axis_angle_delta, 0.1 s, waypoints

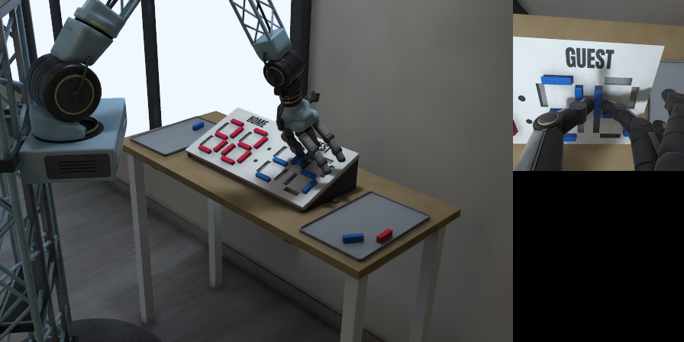R 668 186 111, 27 15 -95, 58 -81 3, 10, tips 0 -19 176, 30 110 167, 0 14 178, -30 111 168. Base. Camera 331 -1405 822, 11 90 -43, 99 -12 1

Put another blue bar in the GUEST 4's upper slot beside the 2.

position: 0.6 0.2 -0.9; gripper: 0.0; thumb: 0.0 0.3 -0.1; index: 0.0 0.0 0.1; middle: 0.0 -0.5 -0.2; ring: 0.0 0.0 0.0
base: 0.0 0.0 0.1
